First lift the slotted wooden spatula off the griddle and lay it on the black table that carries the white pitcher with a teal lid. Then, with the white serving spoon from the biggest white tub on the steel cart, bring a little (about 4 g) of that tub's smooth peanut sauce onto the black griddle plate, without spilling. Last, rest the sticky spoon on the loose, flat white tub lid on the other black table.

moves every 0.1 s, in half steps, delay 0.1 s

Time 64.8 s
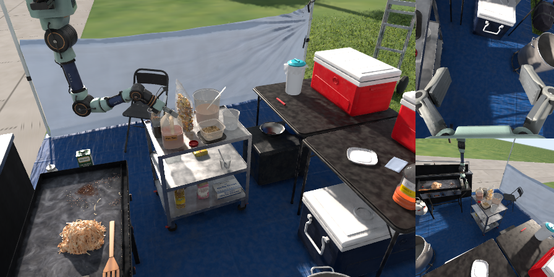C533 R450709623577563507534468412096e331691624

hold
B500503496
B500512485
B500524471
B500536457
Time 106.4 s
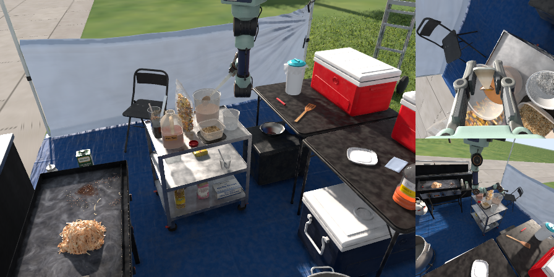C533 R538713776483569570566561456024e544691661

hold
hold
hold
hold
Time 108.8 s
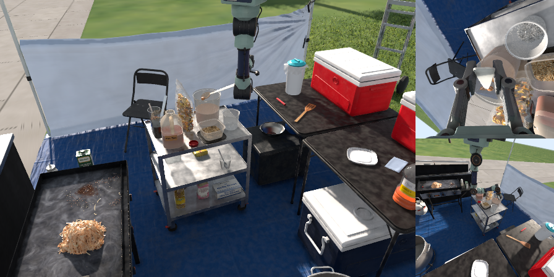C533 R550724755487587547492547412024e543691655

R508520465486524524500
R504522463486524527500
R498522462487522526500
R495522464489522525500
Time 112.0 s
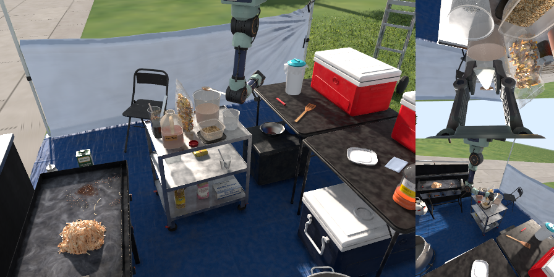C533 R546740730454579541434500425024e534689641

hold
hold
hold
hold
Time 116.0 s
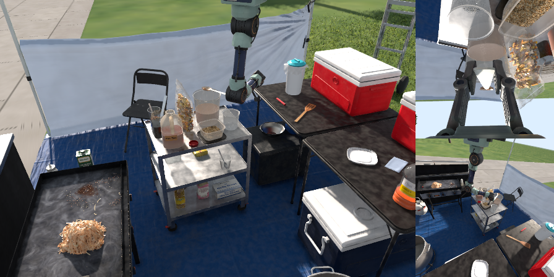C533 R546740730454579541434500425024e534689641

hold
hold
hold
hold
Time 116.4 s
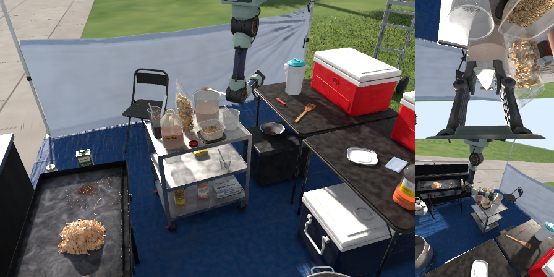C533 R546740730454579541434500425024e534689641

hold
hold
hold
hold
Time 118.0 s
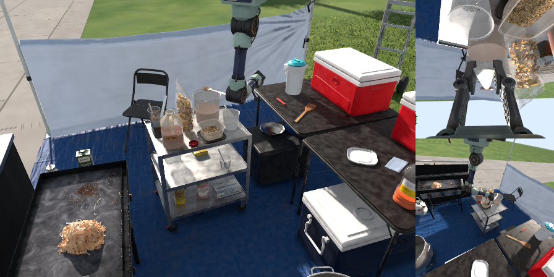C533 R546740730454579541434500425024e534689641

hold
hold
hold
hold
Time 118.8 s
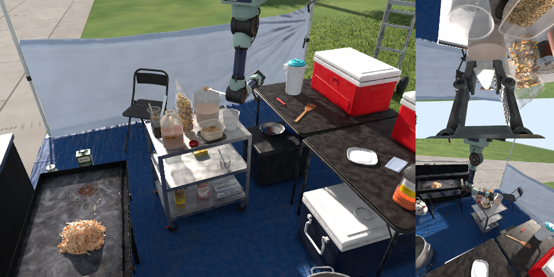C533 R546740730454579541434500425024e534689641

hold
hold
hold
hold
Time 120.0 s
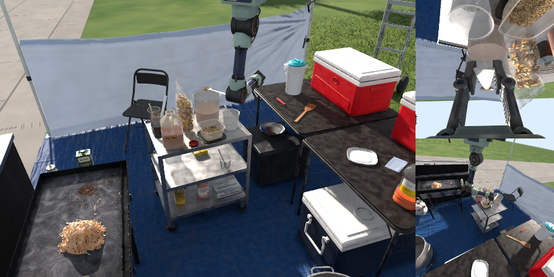C533 R546740730454579541434500425024e534689641

hold
hold
hold
hold
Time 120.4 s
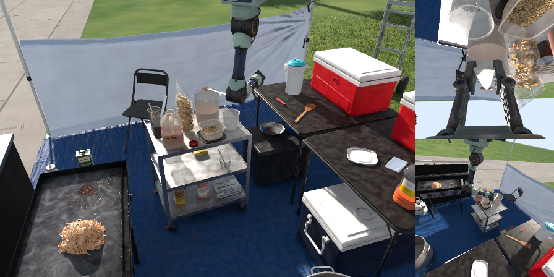C533 R546740730454579541434500425024e534689641

hold
hold
hold
hold
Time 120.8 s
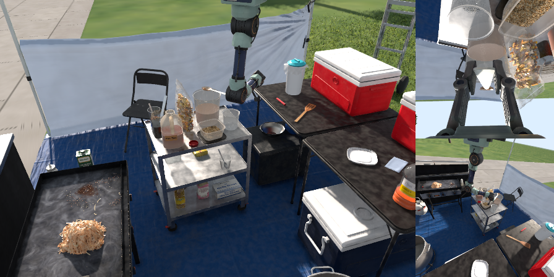C533 R546740730454579541434500425024e534689641

hold
hold
hold
hold
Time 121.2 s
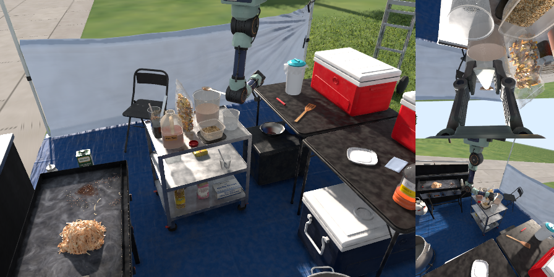C533 R546740730454579541434500425024e534689641

hold
hold
hold
hold
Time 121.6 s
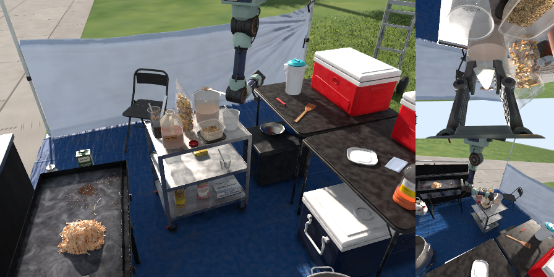C533 R546740730454579541434500425024e534689641

hold
hold
hold
hold
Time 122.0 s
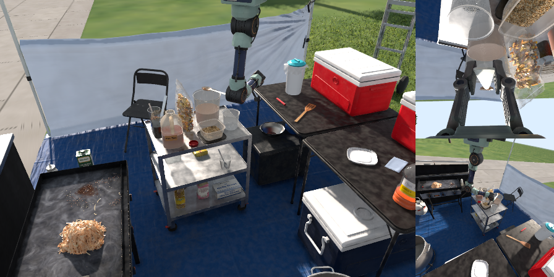C533 R546740730454579541434500425024e534689641

hold
hold
hold
hold
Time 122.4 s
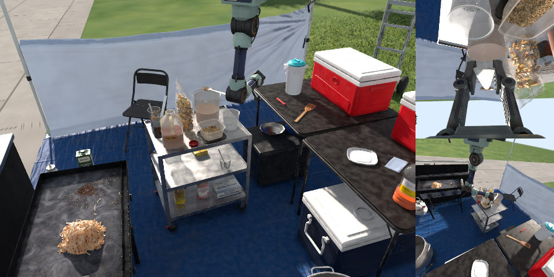C533 R546740730454579541434500425024e534689641

hold
hold
hold
hold
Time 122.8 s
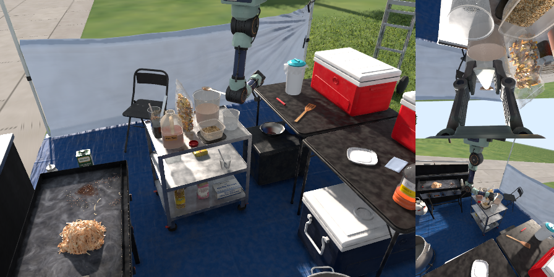C533 R546740730454579541434500425024e534689641

hold
hold
hold
hold
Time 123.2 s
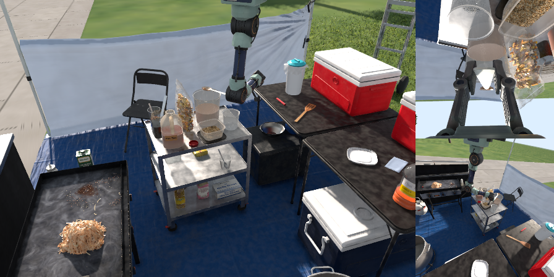C533 R546740730454579541434500425024e534689641

hold
R496478500501498502500
R492452498
R487428498501496502500
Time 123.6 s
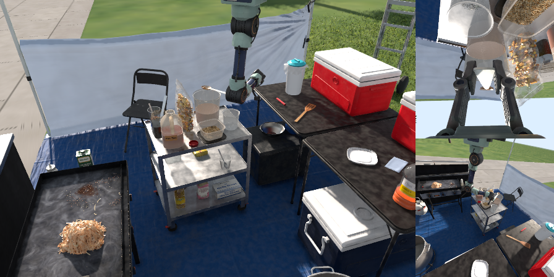C533 R545736730454579541434500425024e534689640

R483412498502494503500
R481400499502494503500
R473396497500492504500
R454408492500486504500
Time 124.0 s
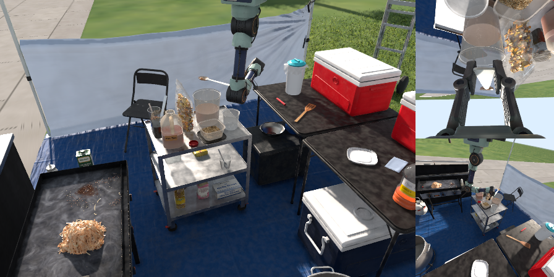C533 R542717729452578540437501423024e534689640

R432424487500480504500
R412454480499474503500
R398478476501472502500
R395496471502472503500
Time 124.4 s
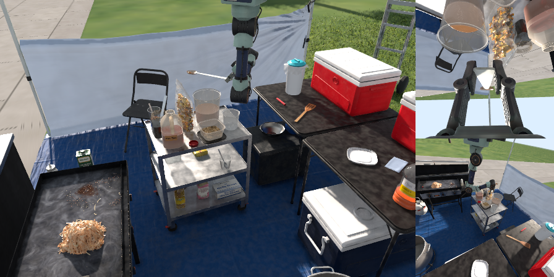C533 R529703727447578533447500415024e539690641

R392504466500470504500
R397510463500472504500
R397516458499472503500
R401522454499474503500
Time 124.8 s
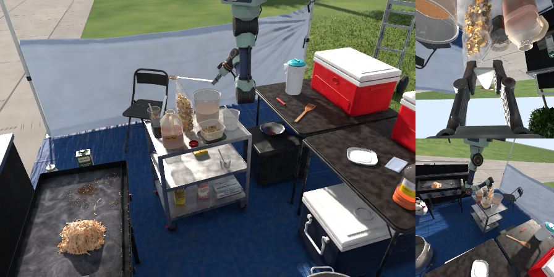C533 R503704719441578521467500405024e545689637

R403526453500476504500
R405530449500476504500
R409532444499476503500
R412532440499478503500
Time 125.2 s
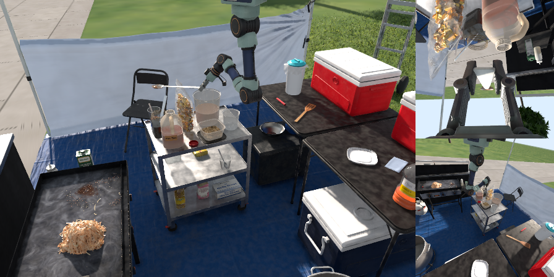C533 R482710709438578510485500401024e553689639

R414534437499478503500
R419536434501478502500
R422538430499480503500
R425538428499480503500
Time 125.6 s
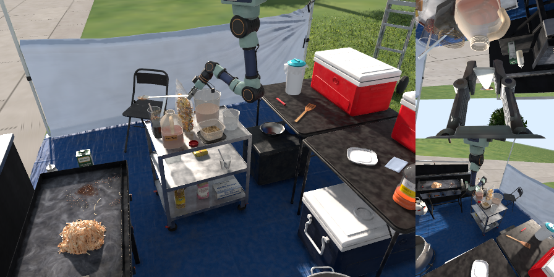C533 R464718695437578501500501400024e557689645

R427538427499480503500
R428538421498482501500
R432536419498482501500
R437534416498482501500
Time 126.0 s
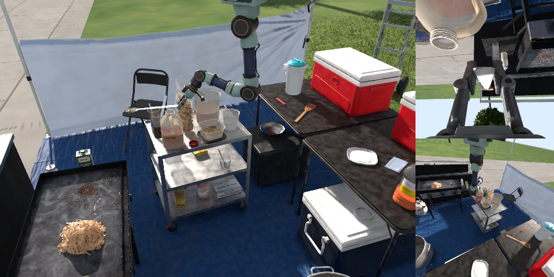C533 R448726679438578492514501401024e555690652

R441534414498482501500
R442532409500482500500
R445528407500482500500
R449526405500482500500
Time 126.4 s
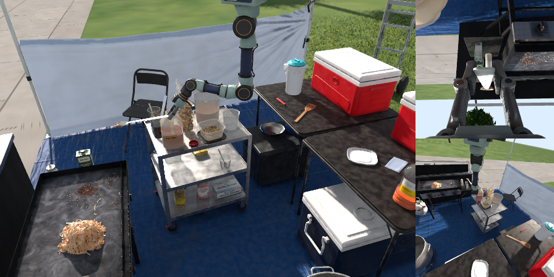C533 R435733661440578485526501403024e547691657

R452526403500482500500
R456524401499484498500
R458522397499484498500
R461518398499484498500
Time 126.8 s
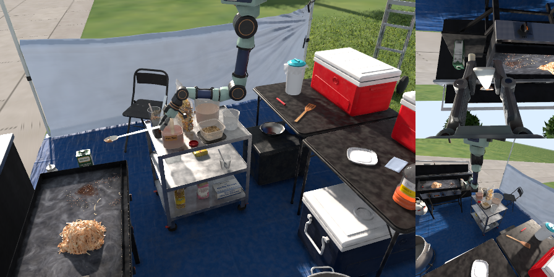C533 R425739640443579478537501407024e536691657

R464518398499484498500
R463518397499484498500
R462518399502484499500
R461514409506482499500
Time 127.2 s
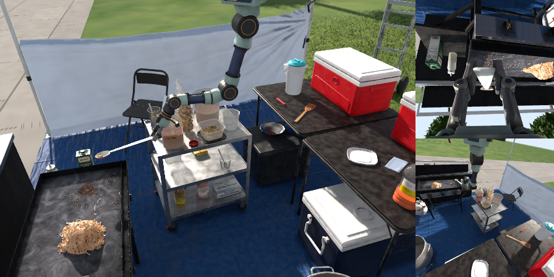C533 R416743618447580472548501412024e523689653

R459506427512480500500
R459496457519478501500
R462488490526476501500
R465484511530478503500
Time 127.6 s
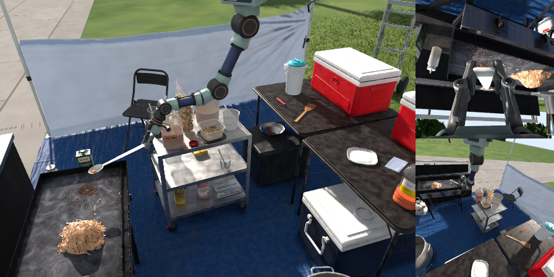C533 R409744606451583473559509420024e508683646

R467482519530480503500
R468480524531478505500
R468480524531478505500
R468480521529478506500
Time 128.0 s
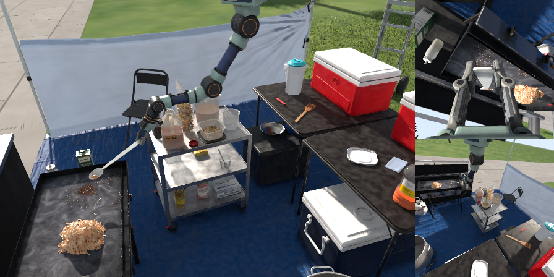C533 R401740609453587484571526435024e500678643

R467480515528478509500
R465480511529478511500
R466480506528476512500
R466480506526474513500
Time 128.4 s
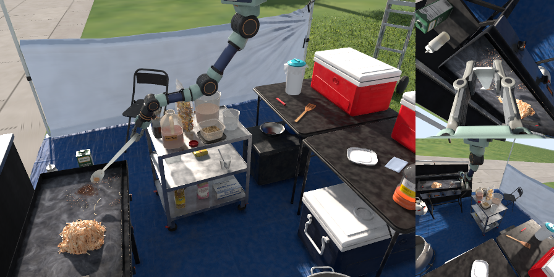C533 R393736613449586497579545458024e494674640

R468482505525476511500
R467480503523476512500
R467480503524476514500
R470484504524476514500
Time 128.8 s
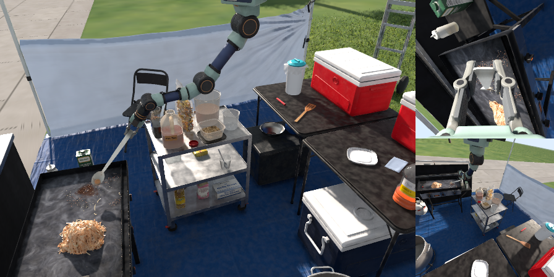C533 R386731614443582502581557484024e490671638

R468482500524474514500
R468482500522472515500
R469482499521472516500
R473484497519472517500
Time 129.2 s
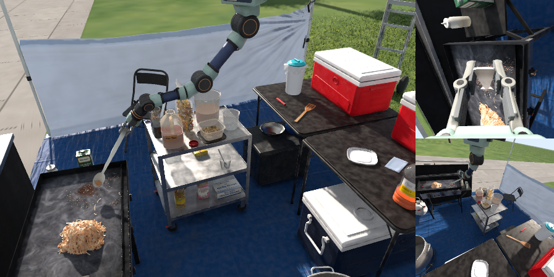C533 R379728615434575504575565511024e488668637

R474486495519472517500
R473486493517472518500
R474484492517472518500
R475486494517470518500
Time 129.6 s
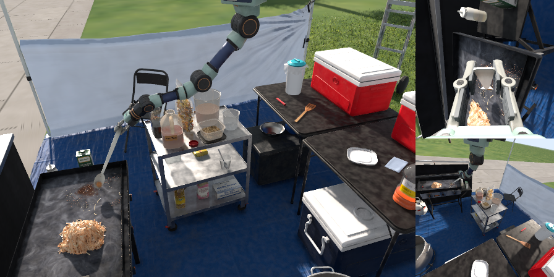C533 R373725613425566500562570535024e487667638

R475486494517470518500
R476488495515474517500
R480490493513476514500
R485492495511482510500
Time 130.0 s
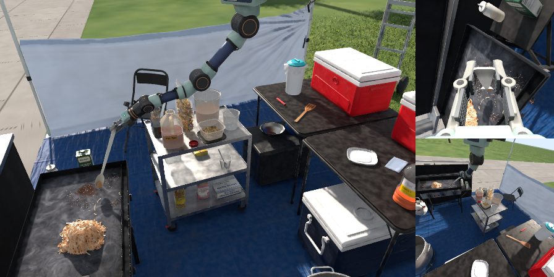C533 R368722612419558492546571554024e485666639

R489494497507488508500
hold
R498498501
hold
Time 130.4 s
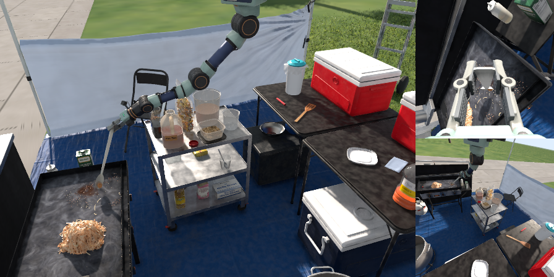C533 R366721611417554488536570562024e484665640

hold
hold
hold
hold
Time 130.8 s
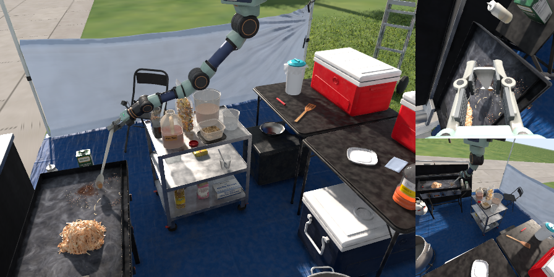C533 R366721612417554488537570562024e484665640

hold
hold
hold
hold
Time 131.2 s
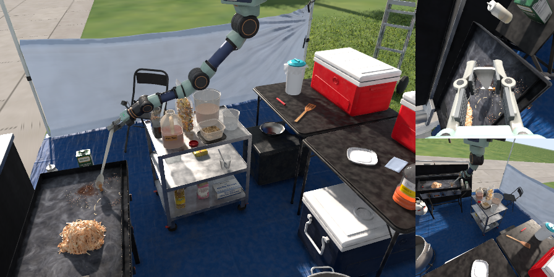C533 R366721612417554488537570562024e484665640

hold
hold
hold
hold
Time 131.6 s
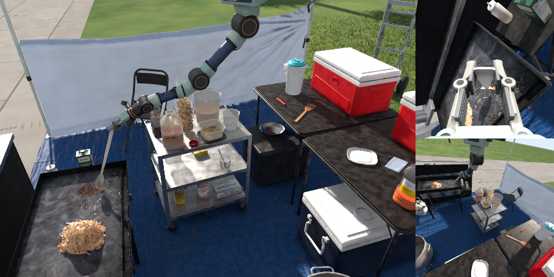C533 R366721612417554488537570562024e484665640

hold
hold
hold
hold
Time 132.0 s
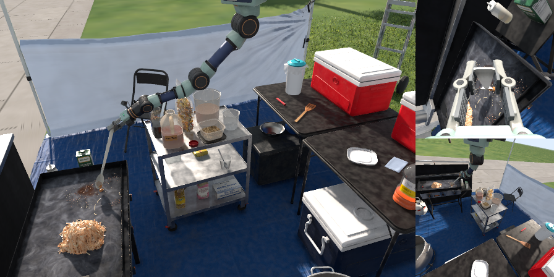C533 R366721612417554488537570562024e484665640

hold
hold
hold
hold
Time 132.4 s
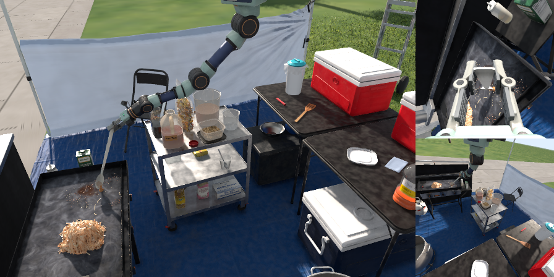C533 R366721612417554488537570562024e484665640

hold
hold
hold
hold
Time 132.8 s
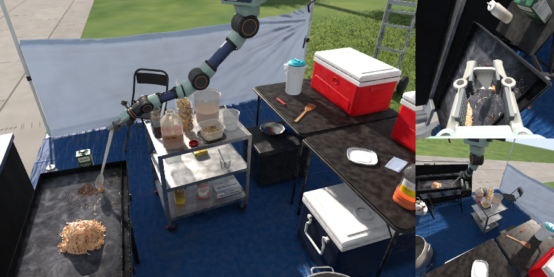C533 R366721612417554488537570562024e484665640

hold
hold
hold
hold
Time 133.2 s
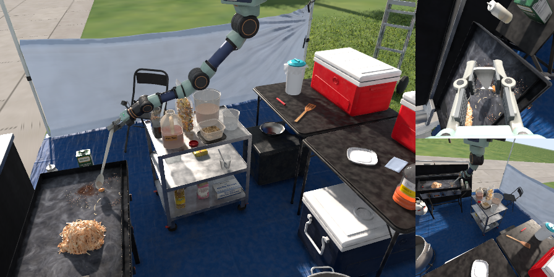C533 R366721612417554488537570562024e484665640

hold
hold
hold
hold
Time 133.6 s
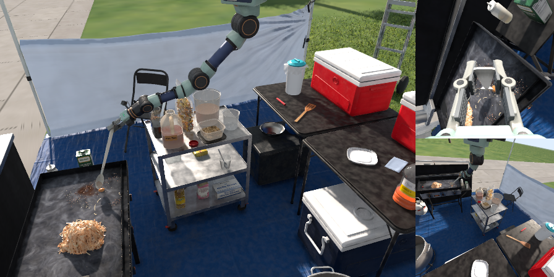C533 R366721612417554488537570562024e484665640

hold
hold
hold
hold
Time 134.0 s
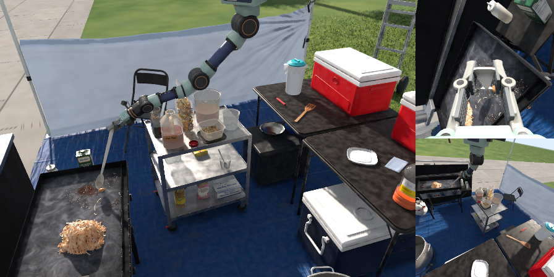C533 R366721612417554488537570562024e484665640

hold
hold
hold
hold
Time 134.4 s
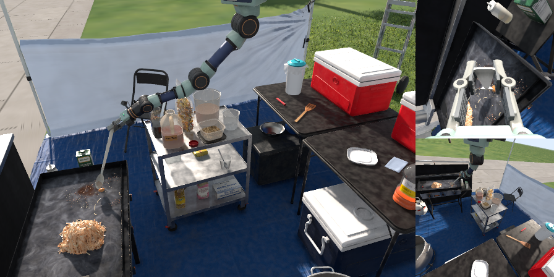C533 R366721612417554488537570562024e484665640

hold
hold
hold
hold
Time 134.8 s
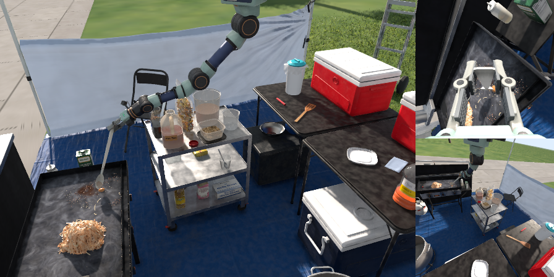C533 R366721612417554488537570562024e484665640

hold
hold
hold
hold
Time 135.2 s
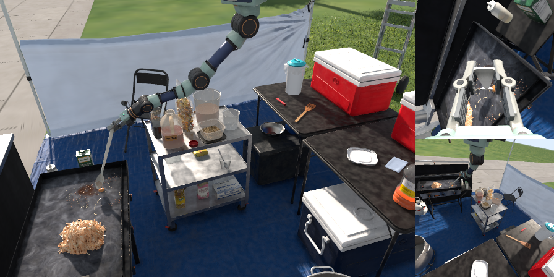C533 R366721612417554488537570562024e484665640

hold
hold
hold
hold
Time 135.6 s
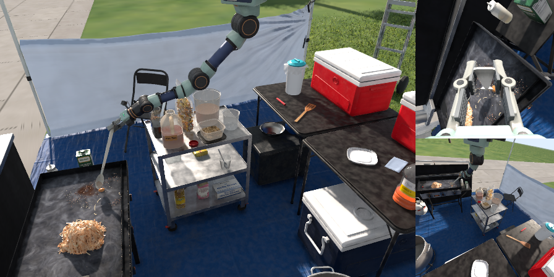C533 R366721612417554488537570562024e484665640

hold
hold
hold
hold
